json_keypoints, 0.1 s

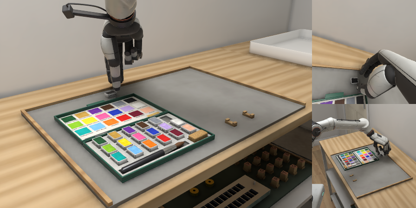R 635 419 56, 2 -1 -100, 100 -4 2, 30, tips 21 41 177, 33 92 179, 9 92 178, -14 58 93, -30 55 85. Base. Camera -175 458 339, 90 -17 -41, -19 -98 -1
{"arm": {"points": [631.9, 420.1, 175.7, 609.5, 420.3, 55.2, 659.6, 418.5, 56.4], "thumb": [21.4, 40.6, 176.8], "index": [33.4, 91.8, 178.5], "middle": [9.0, 92.5, 177.8], "ring": [-14.4, 57.6, 93.4], "little": [-30.0, 55.4, 85.0]}, "base": [0.0, 0.0, 0.000]}

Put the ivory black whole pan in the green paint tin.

{"arm": {"points": [632.4, 420.2, 171.3, 610.3, 418.2, 50.8, 660.3, 423.5, 52.0], "thumb": [21.7, 41.1, 176.7], "ring": [-14.6, 58.3, 92.6], "little": [-29.5, 55.5, 85.0]}}
